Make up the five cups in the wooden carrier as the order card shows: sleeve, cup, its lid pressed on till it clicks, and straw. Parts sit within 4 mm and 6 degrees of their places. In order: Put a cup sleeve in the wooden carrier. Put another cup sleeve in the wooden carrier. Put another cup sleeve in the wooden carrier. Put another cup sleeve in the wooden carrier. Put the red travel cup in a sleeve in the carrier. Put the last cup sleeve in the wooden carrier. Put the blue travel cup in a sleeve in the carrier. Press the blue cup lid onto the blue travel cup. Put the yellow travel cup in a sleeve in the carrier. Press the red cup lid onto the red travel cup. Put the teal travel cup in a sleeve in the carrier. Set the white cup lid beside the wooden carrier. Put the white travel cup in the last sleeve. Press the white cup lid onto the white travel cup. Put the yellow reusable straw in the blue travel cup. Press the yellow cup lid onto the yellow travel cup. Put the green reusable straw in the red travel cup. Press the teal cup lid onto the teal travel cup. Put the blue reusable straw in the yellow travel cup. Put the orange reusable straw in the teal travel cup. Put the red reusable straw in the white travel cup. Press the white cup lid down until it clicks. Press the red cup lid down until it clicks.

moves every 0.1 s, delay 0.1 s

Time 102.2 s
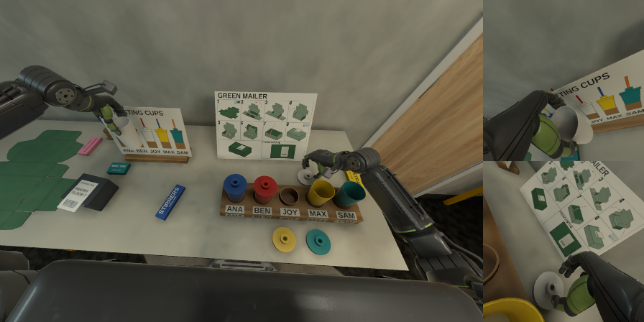C554 R576642343501600501455500590042t515518624i524576625m506575625r490540566l478539559e614603252 L394596361500600498526498403065t514493624i524414626m507413625r490457556l478458551e373548266 E503554

R500503498500499500500
R501501498
R501500499
hold
hold
R501500499 Lt502485499m499508499
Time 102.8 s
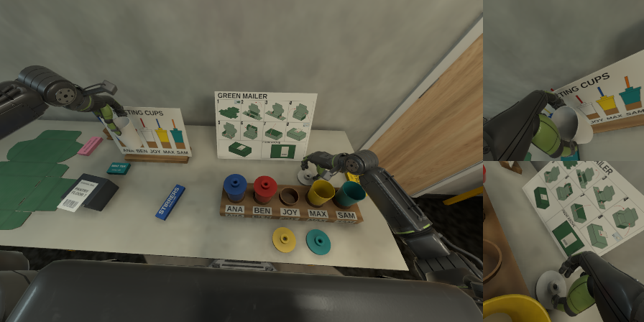C554 R575644343501600501455500589042t515518624i524576625m506575625r490540566l478539559e613603251 L394596361500600498526498403065t514493624i524414626m507413625r490457556l478458551e373548266 E503554

R500508498
R500515498500500501500
R500515498
R501510499
R501505499
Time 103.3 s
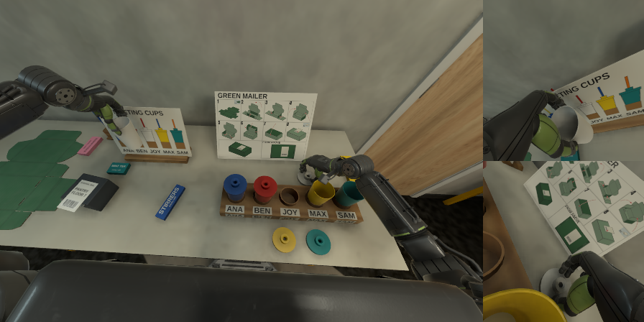C554 R575650343500600501455499589042t515518624i524576625m506575625r490540566l478539559e612605250 L394596361500600498526498403065t516493624i524414626m506413625r490457556l478458551e373548266 E503554

hold
Rt500507500i499495500m500495500
Rt500512500i499489500m500489500
Rt500512500m500489500 L501499499
Rt500505500i500496501m500497500
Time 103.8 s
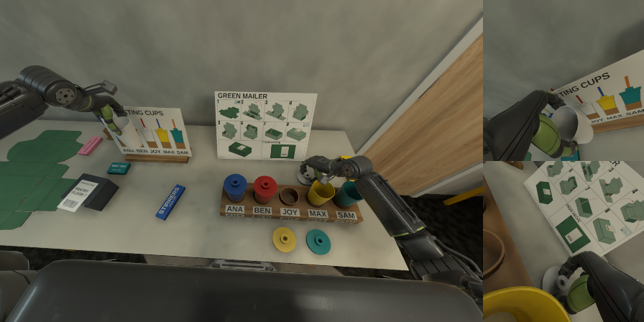C554 R575650343500600501455500589030t515524625i523569625m506569625r490540566l478539559e612605250 L394596361501600498526498403065t516493624i524414626m506413625r490457556l478458551e373548266 E503554

Rt501502499i500502500m500501499r500500499
Rt501506497i500500499m500499498r500500497l501500497
R501498499t501510497i499497498m500497498 L502497498t500486500
R501487500500501500500r500500497 L509489496500501501500
R503473502500502500500t501510498i499494499m500494499r500500497l501500498 L518481493500503501500
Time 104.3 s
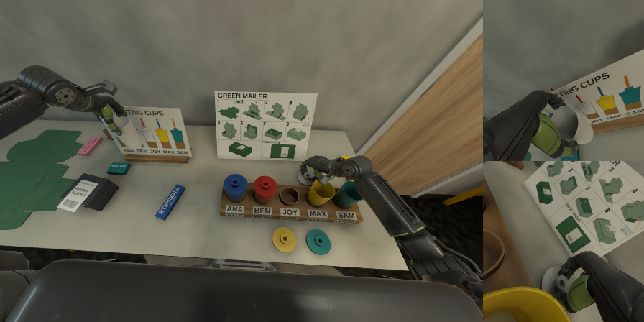C554 R575649342500600500455500589023t515529623i523568625m506567624r490540563l479539557e612605250 L394595361500600498526498403065t515493624i524414626m506413625r490457556l478458551e373548266 E503554

R509460506500506500500i500494499l500500498 L531479490500505500500
R515453510500511500500t500509498r500500497l500500498 L541481486500507500500
R518450513500514500500t500510498i500494499m500494499l500500498 L547482485500508500500
R520451515500515500500t500511497m500494498r500501497l500501498 L549484484500508500500
R521451517500515500500 L550487484500508500500
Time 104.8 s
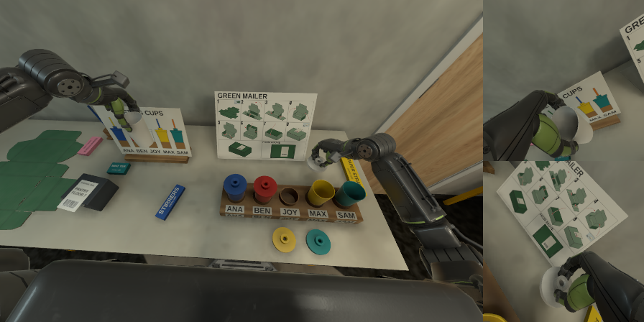C554 R583624349500600500474500597022t515529624i524567625m506566625r490540559l479540553e616598258 L417585354500600499513499401065t515493625i524414626m506413625r490457556l478458551e375546269 E503554

R520453516500515500500 L549489484500508500500e507491515
R518457514500515500500t501512497i499494499m499493498r500501498l500501498 L549490484500508500500e509490518
R516465512500513500500 L550491483500507500500
R512483509500509500500 L550492483499507499500
R508499506500506500500r499501499l500501499 L550493483499508499500t499485499m501507499
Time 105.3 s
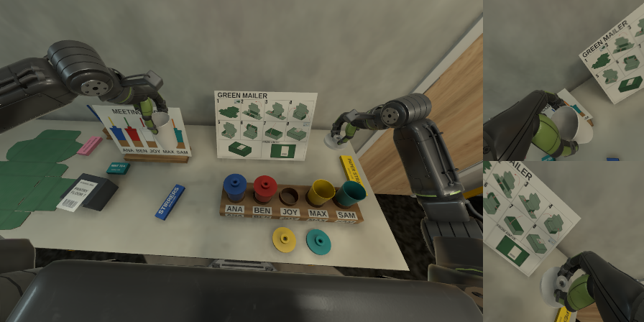C554 R592604357500600500499500600022t515529624i524566625m506565625r490542556l478541551e616591269 L444579346499600499499499400065t515493625i524414626m506413625r490457556l478458551e380541280 E503554

R504504502 L550494483500508500500
R501501500501501499500 L550495483500507500500
L550495483500507500500
L550496483500507499500e530489530
L550498484500507499500
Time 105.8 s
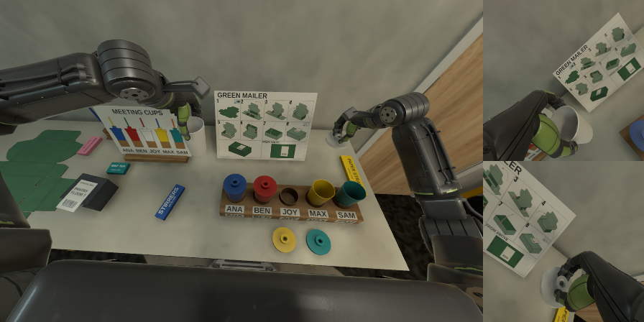C554 R593605357500600501502499600022t515529624i524566625m506565625r490542556l478542551e615592269 L469577338499600499486499401065t514493625i524414626m507413625r490457556l478458551e390538293 E503554

L550499484500507500500t502486500
L549500483500507500500
L549500483500507499500
L549502483500507499500e544493521
L549504483500508500500
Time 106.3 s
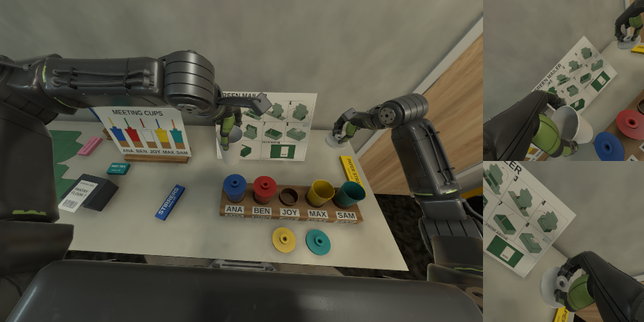C554 R593606357500600501502499600022t515529624i524566625m506565625r490542556l478542551e615592268 L499578329499600499472499404065t515493625i524414626m507413625r490457556l478458551e416533311 E503554

L548505483500509500500
L548507483500509499500
L547509484500509499500
L546512484500510499500e543505507
L545517484501511499500e540508505
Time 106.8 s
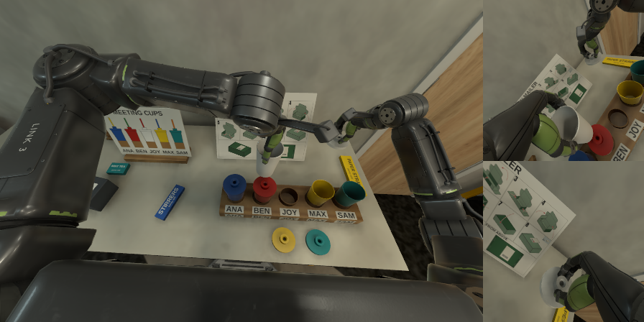C554 R593606357500600501502499600022t515529624i524566625m506565625r490542556l478542551e615592269 L526584321499600499455499411065t515493625i524414626m507413625r490457556l478458551e441534317 E503554

L542521485501512499500e537513503
L536529487500511500500e532520502
L530535489500509500500e527524501
L521540492500507499500
Re500500501 L512540495500505499500e510539500
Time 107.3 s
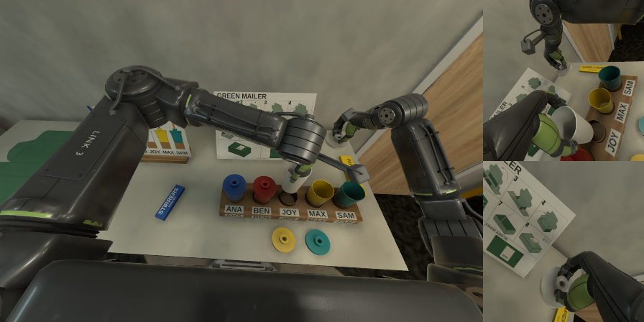C554 R593606357500600501502499600022t515529624i524566625m506565625r490542556l478542551e614592269 L545599315498600500440499420064t515493625i524415626m507413625r490457556l478458551e456542318 E503554

L504533498e503541499
L500524498e502536497
L499511499e500520498
L499502499
hold
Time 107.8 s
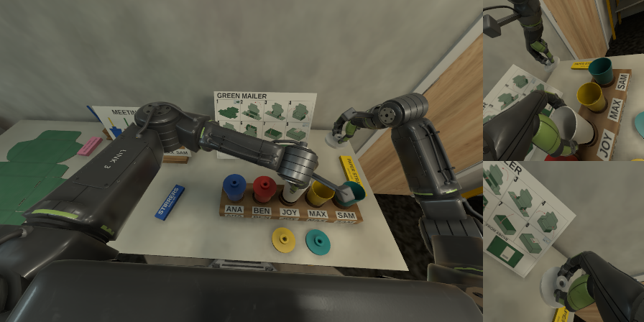C554 R593606357500600501502499600022t515529624i524566625m506565625r490542556l478542551e615591269 L547612314499600500438499422064t515493625i524415626m507413625r490457556l478458551e458559318 E503554

hold
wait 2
R497498499 L497499499
hold
L497499499
hold
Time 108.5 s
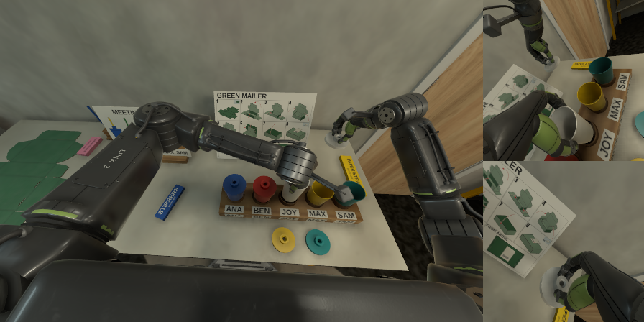C554 R592606357500600501502499600022t515529624i524566625m506565625r490542556l478542551e615592269 L547612314499600500438499422064t515493625i524415626m507413625r490457556l478458551e458559318 E503554

hold
L500506500502500500500t501486499m499508500
L500513501503500500500
L500521501
L499525500e499522496
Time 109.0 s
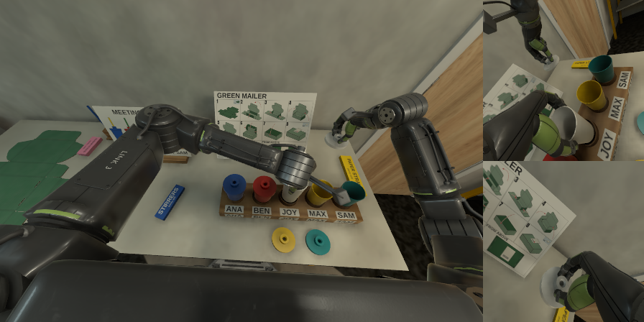C554 R592606357500600501502499600022t515529624i524566625m506565625r490542556l478542551e615592269 L547617315499600502438501422064t516493625i524415626m506413626r490457556l478458551e458562317 E503554

L498524499e498527494
L498519499e499520495
L499512499e500511497
L499506499t500490500i499504500m500506500
L498504500t499497500i500501500m500502500
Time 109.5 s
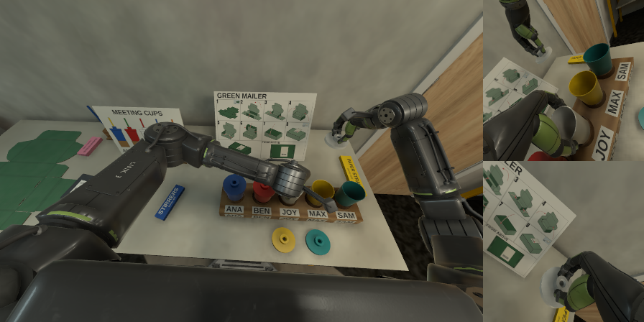C554 R592606357500600501502499600022t515529624i524566625m506565625r490542556l478542551e615592269 L547627315499600502437501422064t516493625i524415626m506413626r490457556l478458551e458571315 E503554

L498504500t499501500i500499500m500499500
Lt499503500i500497500m500496500
Lt500505500i500495500m500494500
Lt499509500i500490500m500491500r500502503l501502502
Lm500494500r500501503l501502503
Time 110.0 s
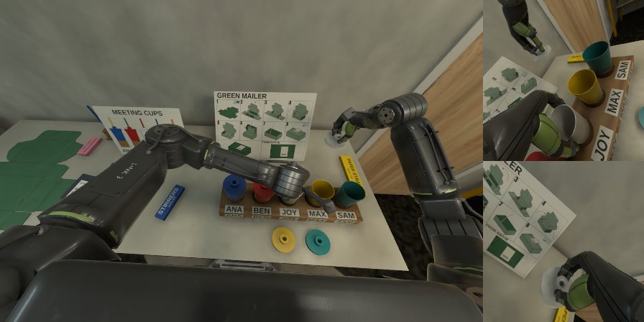C554 R592606357500600501502499600022t515529624i524566625m506565625r490542556l478542551e615592269 L547628315499600502438501422073t516497625i524411626m506408626r490457556l478458551e458572315 E503554

Rt500512497i499493498m501493497r500501500 Lr500502506l501502506
L499496499t500501500l500501505
L499486499
L498474500t500495500i500505500m500505500r500501504l500500503
Rt500508498i499497499m499496499 L491469504500499500500t500489500i500511500m500511500
